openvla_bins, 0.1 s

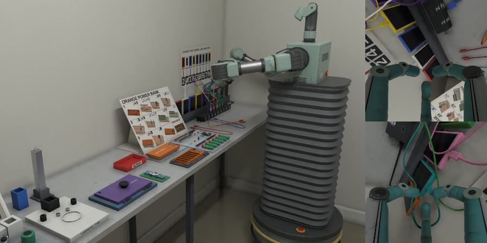R 308 -302 2678, -34 81 48, -77 -53 35, 28, tips 0 -22 133, 19 11 133, -19 11 133. L 155 -192 2214, -59 57 57, 60 79 -16, 27, tips 0 21 133, 19 -11 132, -19 -11 133. Base. Camera 679, 0 -96 -29

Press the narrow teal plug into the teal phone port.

126 129 130 128 128 128 48 128 128 128 127 128 128 129 128 128 128 128 128 128 128 128 48 128 128 128 128 128 128 128 128 128 128 128 128
